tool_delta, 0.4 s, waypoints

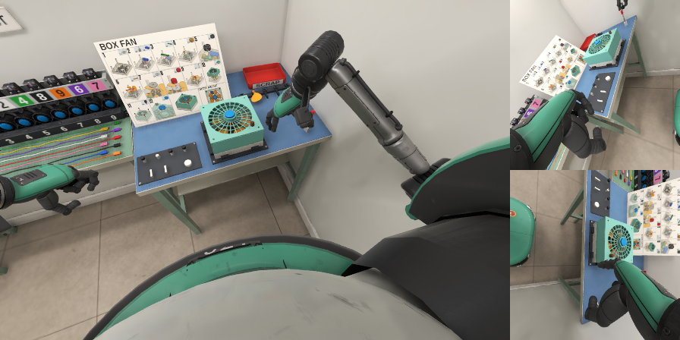R 119 407 376, 50 86 9, -82 44 36, 87, tips 18 28 107, 22 119 118, 2 140 114, -9 40 66, -21 39 60. L -409 447 186, 0 100 1, -43 1 -90, 16, tips 17 -25 106, 17 -69 108, 7 -44 74, -10 -40 66, -21 -39 59. Base. Head -15 59. Camera 1422, 0 86 51, 100 0 0

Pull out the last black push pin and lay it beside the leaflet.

R498503501500500500501t499500500i502502499m505498502r500500500l500500500 L497498502500500500499t500500500i500500500m500500499r500500500l500500500 B553505500
